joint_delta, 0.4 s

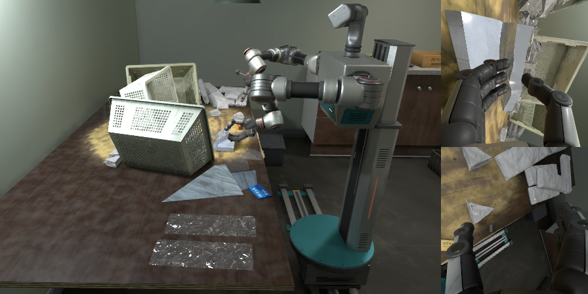R joints 87 73 -82 123 -129 115 -41, 459 -498 929, 21 -66 -72, -26 -75 61, 126, tips 0 -75 145, 23 74 147, 0 74 147, -23 74 147. L joints 91 -10 -120 101 -161 96 125, 561 -85 818, 95 -7 -31, 31 0 95, 21, tips 0 20 144, 23 -16 146, 0 -19 146, -23 -16 146. Torso joints 596. Base. Camera 586 1458 1429, 1 -91 -41, -100 -1 1

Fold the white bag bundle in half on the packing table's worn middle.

R503500502500502503497500t500500500i500500500m500500500r500500500 L511497506516513513503517t500509501i500488501m500492500r500489500 T497
